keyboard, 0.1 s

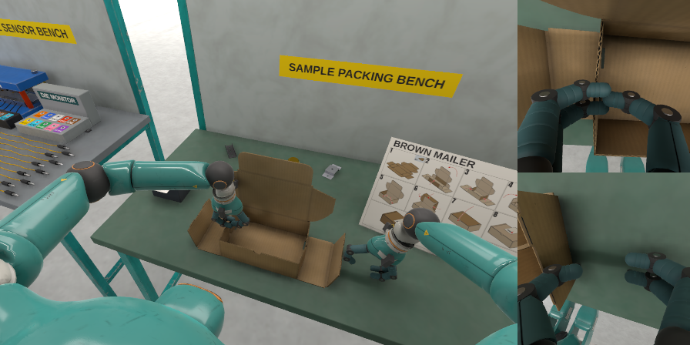R 275 715 421, -33 94 11, 89 34 -30, 48, tips 0 -33 130, 12 32 131, -12 32 130. L -92 696 559, 5 99 13, 95 -1 -31, 0, tips 0 8 128, 12 -1 127, -12 -1 126. Base. Camera 752, -1 65 76, 100 1 0

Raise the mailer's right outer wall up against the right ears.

R> a14 f1 w4 L> thumb 0 -1 0
